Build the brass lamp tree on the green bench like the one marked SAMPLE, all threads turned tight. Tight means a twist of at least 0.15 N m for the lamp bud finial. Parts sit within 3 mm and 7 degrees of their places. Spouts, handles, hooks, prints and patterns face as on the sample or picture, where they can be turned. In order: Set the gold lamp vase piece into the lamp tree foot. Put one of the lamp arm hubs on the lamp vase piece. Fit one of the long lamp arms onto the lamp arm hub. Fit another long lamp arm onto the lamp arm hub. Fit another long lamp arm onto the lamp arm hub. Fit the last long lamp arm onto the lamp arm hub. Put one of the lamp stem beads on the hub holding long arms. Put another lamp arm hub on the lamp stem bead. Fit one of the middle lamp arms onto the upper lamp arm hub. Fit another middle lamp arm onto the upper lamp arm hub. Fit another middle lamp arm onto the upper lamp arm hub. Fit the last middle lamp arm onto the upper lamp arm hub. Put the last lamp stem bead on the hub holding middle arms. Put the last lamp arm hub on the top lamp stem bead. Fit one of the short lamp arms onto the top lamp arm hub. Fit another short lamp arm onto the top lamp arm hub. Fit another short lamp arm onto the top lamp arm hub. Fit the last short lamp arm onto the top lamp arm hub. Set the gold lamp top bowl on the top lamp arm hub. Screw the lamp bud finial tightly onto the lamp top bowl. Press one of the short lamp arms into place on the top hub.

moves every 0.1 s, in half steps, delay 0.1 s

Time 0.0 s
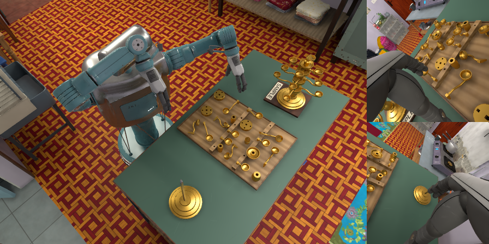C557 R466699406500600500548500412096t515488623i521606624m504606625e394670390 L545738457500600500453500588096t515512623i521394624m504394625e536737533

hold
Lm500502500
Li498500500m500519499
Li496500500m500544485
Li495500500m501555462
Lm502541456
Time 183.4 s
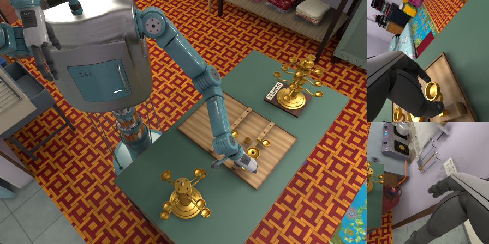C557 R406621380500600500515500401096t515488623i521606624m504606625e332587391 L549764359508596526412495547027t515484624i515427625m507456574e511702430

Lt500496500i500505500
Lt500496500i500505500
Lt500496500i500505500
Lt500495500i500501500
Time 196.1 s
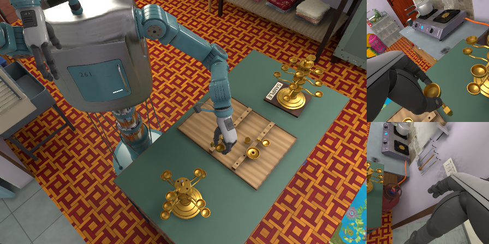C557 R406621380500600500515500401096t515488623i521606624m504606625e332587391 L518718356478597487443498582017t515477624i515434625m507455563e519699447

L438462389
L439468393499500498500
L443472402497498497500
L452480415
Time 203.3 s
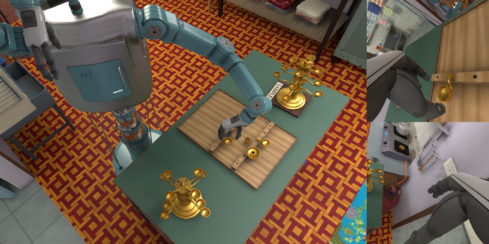C557 R406621380500600500515500401096t515488623i521606624m504606625e332587391 L534758392497597477600504503033t515487624i515421626m507456574e525692456

L500532500t500496500i500506500
L500518500t500496500i500506500
Lt500496500i500506500
Lt500496500i500506500
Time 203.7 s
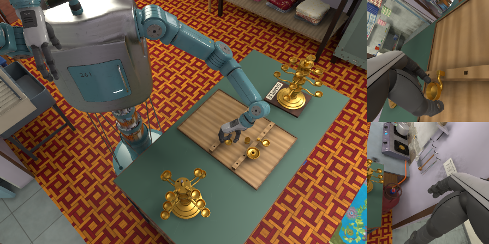C557 R406621380500600500515500401096t515488623i521606624m504606625e332587391 L534764392497597477600504502025t515482624i515428626m507456574e524694454

Lt500496500i500506500
Lt500496500i500506500
Lt500495500i500501500
Lt500497499i501506498
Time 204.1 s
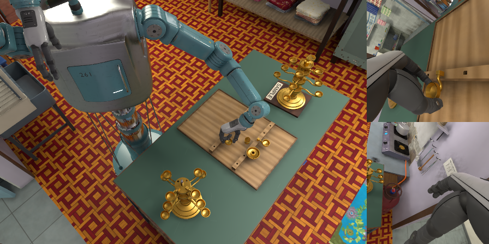C557 R406621380500600500515500401096t515488623i521606624m504606625e332587391 L534764392497597477600504502019t515478625i515432626m507456574e524694454

Lt501490498i502513497m500500497
Lt501484496i503519494
Lt501482495i503519494m500500497
Lt501481495i503520494m500500497
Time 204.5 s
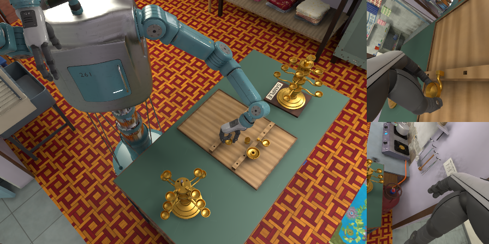C557 R406621380500600500515500401096t515488623i521606624m504606625e332587391 L534764392497597477600504502017t515477624i516434625m507456572e524694454

Lm500500497
Lm500500497
L500490500m500500497
L502474501
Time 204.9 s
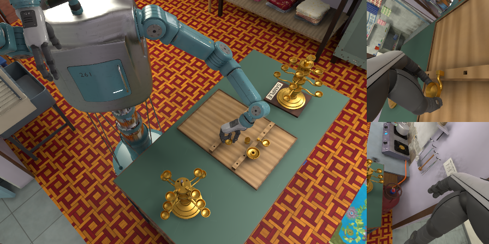C557 R406621380500600500515500401096t515488623i521606624m504606625e332587391 L534764392497597477600504502017t516477624i516434626m507456568e524694454

L501454498500496500500m500500497
L497438495501486498500
L490428489500476500500m500500497
L481420478500466500500
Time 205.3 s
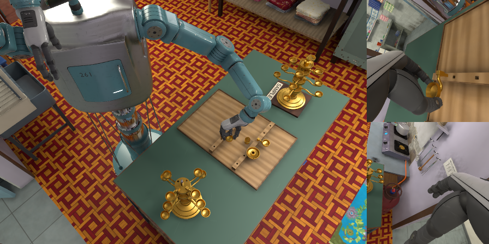C557 R406621380500600500515500401096t515488623i521606624m504606625e332587391 L534752391500597477599503512017t515477624i516434626m507456565e527689461

L472416466498458499500
L465416454498448499500m500499499
L458422446501442498500
L452428438501436498500
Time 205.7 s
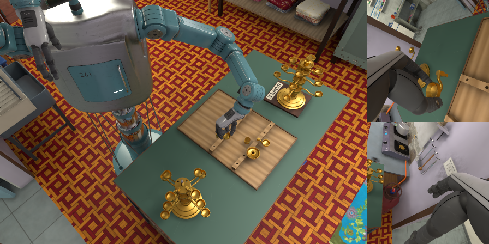C557 R406621380500600500515500401096t515488623i521606624m504606625e332587391 L527735382510597479589501546017t515477624i516434626m507455563e528685468

L449434433500434500500
L446440430498434499500
L442446427498434499500
L442450423500434500500e505508425
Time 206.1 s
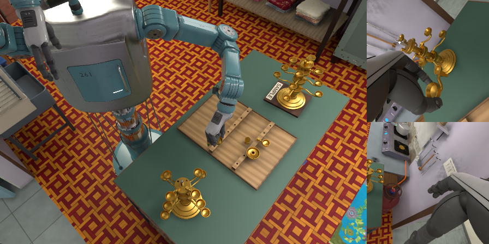C557 R406621380500600500515500401096t515488623i521606624m504606625e332587391 L516722368520597485558500581017t515477624i516434626m507455563e530682463

L444454421500434500500e485536397
L444456419498438499500e466554377
L444462421498444499500e451552371
L447468426501454498500
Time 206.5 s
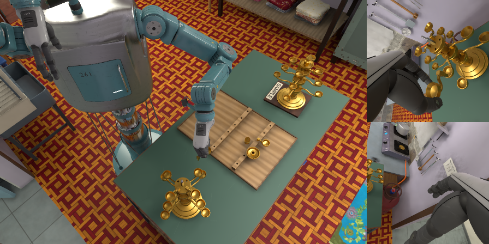C557 R406621380500600500515500401096t515488623i521606624m504606625e332587391 L504713352525597496518500598017t515477624i516434626m507455563e524691439

L453476434501464498500t502481496
L459484444500472500500
L468496457500480500500
L480510472498488499500
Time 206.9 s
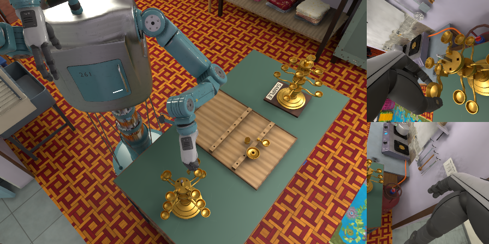C557 R406621380500600500515500401096t515488623i521606624m504606625e332587391 L495710340526597502496499600017t516477624i516434626m507455563e513695420

L491516487498494499500
hold
L500504500
hold
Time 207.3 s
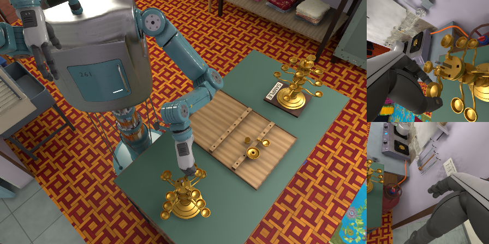C557 R406621380500600500515500401096t515488623i521606624m504606625e332587391 L494712338526597502493499600017t516477624i516434626m507455563e512696419

hold
hold
L502502499499504502500
L505506497501508504500
L505510497501508504500
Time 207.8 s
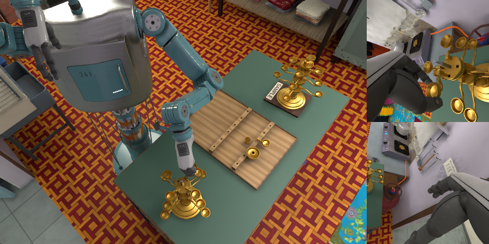C557 R406621380500600500515500401096t515488623i521606624m504606625e332587391 L494712338525597502495499600017t516477624i516434626m507455563e512696420

L502510499
L500512500
L498512499
L498512499
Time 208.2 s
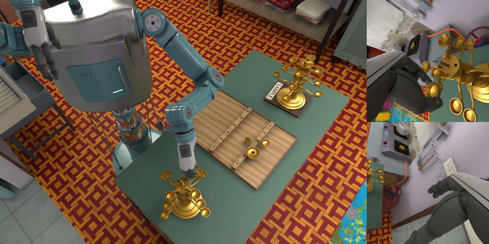C557 R406621380500600500515500401096t515488623i521606624m504606625e332587391 L495715338524597501498499600017t516477624i516434626m507455563e512696421

L500510500
L500510500
L500510500
hold
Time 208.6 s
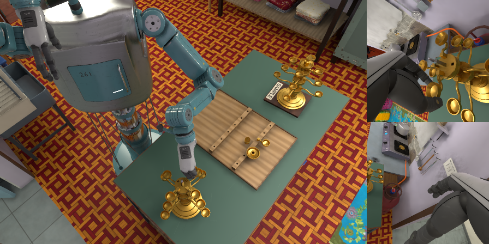C557 R406621380500600500515500401096t515488623i521606624m504606625e332587391 L495717338524597501498499600017t516477624i516434626m507455563e512697422

L500502500
hold
hold
hold
